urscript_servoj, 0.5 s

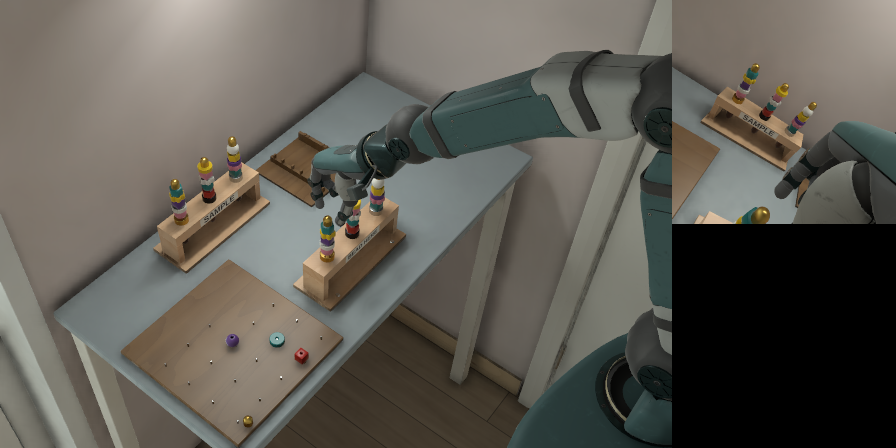R joints -11 11 120 11 12, 557 120 181, 0 13 -99, 100 3 0, 17, tips 15 24 125, 15 69 126, 7 43 74. Torso joints 581. Base. Camera -91 673 1090, 51 -44 -74, -64 -76 2
servoj([-0.1948, 0.1899, 2.1007, 0.1913, 0.2071])
rq_move(209)
set_thumb([0.015, 0.024, 0.125])
set_index([0.015, 0.069, 0.126])
set_middle([0.007, 0.043, 0.074])
set_torso([0.581])
set_base([0.000, 0.000, 0.0000])

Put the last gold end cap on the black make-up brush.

servoj([-0.1002, 0.2208, 2.0821, 0.1909, -0.0021])
set_index([0.015, 0.070, 0.126])
set_middle([0.007, 0.044, 0.074])
